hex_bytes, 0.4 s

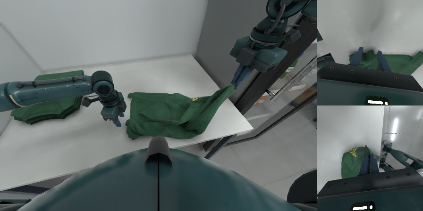R 263 252 316, 0 100 0, 43 -1 -90, 4. L -174 448 294, 1 100 0, 7 0 100, 41. Base. Head 0 50. Camera 1305, 0 77 64, 100 0 0

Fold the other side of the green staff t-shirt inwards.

800800800800800800F0B78770278A7F17FE66A80A800800800800800
